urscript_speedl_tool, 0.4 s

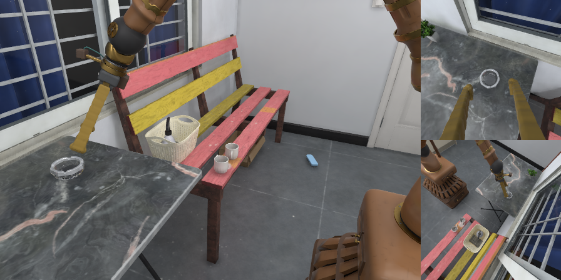R -366 387 760, -48 87 -8, -17 -1 98, 114. Camera 1249, 1 46 89, 100 -2 0

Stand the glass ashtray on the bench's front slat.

speedl(in_tool([0.018, -0.012, 0.031, 0.03, -0.01, -0.05]), a=5)
rq_move(47)
